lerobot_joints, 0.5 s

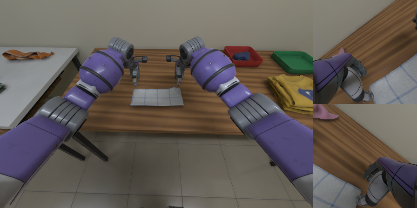R joints 84 15 -43 64 29 -78 31, 671 -115 79, -14 0 -99, 99 -3 -14, 47, tips 15 15 124, 21 78 125, 4 78 125, -13 78 122. L joints 82 13 -39 65 26 -79 27, 667 107 80, -14 0 -99, -99 2 14, 47, tips 15 -16 124, 21 -78 125, 4 -78 126, -13 -79 122. Torso joints 413. Base. Head 0 52. Camera 168 0 507, 62 0 -78, 0 -100 0
{"right_j1.pos": 83.9, "right_j2.pos": 14.6, "right_j3.pos": -43.3, "right_j4.pos": 63.9, "right_j5.pos": 28.6, "right_j6.pos": -77.8, "right_j7.pos": 31.4, "right_grip.pos": 49, "right_thumb_x.pos": 15.0, "right_thumb_y.pos": 15.5, "right_thumb_z.pos": 124.5, "right_index_x.pos": 21.1, "right_index_y.pos": 77.8, "right_index_z.pos": 125.4, "right_middle_x.pos": 3.7, "right_middle_y.pos": 78.0, "right_middle_z.pos": 125.4, "right_ring_x.pos": -12.5, "right_ring_y.pos": 78.4, "right_ring_z.pos": 121.7, "left_j1.pos": 81.9, "left_j2.pos": 12.8, "left_j3.pos": -38.9, "left_j4.pos": 64.9, "left_j5.pos": 26.2, "left_j6.pos": -79.0, "left_j7.pos": 26.7, "left_grip.pos": 49, "left_thumb_x.pos": 14.8, "left_thumb_y.pos": -15.9, "left_thumb_z.pos": 124.4, "left_index_x.pos": 21.2, "left_index_y.pos": -78.3, "left_index_z.pos": 125.4, "left_middle_x.pos": 4.2, "left_middle_y.pos": -78.3, "left_middle_z.pos": 125.5, "left_ring_x.pos": -12.6, "left_ring_y.pos": -78.7, "left_ring_z.pos": 121.7, "t1.pos": 413.3, "forward.pos": 0.0, "left.pos": 0.0, "turn_left.pos": 0.0, "pan.pos": 0.0, "tilt.pos": 51.7}

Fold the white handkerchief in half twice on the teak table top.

{"right_j1.pos": 83.9, "right_j2.pos": 15.0, "right_j3.pos": -43.2, "right_j4.pos": 64.5, "right_j5.pos": 29.5, "right_j6.pos": -77.9, "right_j7.pos": 29.9, "right_grip.pos": 52, "right_thumb_x.pos": 15.1, "right_thumb_y.pos": 14.1, "right_thumb_z.pos": 124.5, "right_index_x.pos": 21.1, "right_index_y.pos": 79.1, "right_index_z.pos": 125.4, "right_middle_x.pos": 3.7, "right_middle_y.pos": 79.1, "right_middle_z.pos": 125.4, "right_ring_x.pos": -12.5, "right_ring_y.pos": 79.7, "right_ring_z.pos": 121.7, "left_j1.pos": 82.0, "left_j2.pos": 13.0, "left_j3.pos": -38.7, "left_j4.pos": 65.5, "left_j5.pos": 26.3, "left_j6.pos": -79.6, "left_j7.pos": 26.7, "left_grip.pos": 52, "left_thumb_x.pos": 14.9, "left_thumb_y.pos": -14.3, "left_thumb_z.pos": 124.4, "left_index_x.pos": 21.2, "left_index_y.pos": -79.5, "left_index_z.pos": 125.4, "left_middle_x.pos": 4.3, "left_middle_y.pos": -79.8, "left_middle_z.pos": 125.5, "left_ring_x.pos": -12.6, "left_ring_y.pos": -80.0, "left_ring_z.pos": 121.7, "t1.pos": 413.2, "forward.pos": 0.0, "left.pos": 0.0, "turn_left.pos": 0.0, "pan.pos": -0.1, "tilt.pos": 51.7}
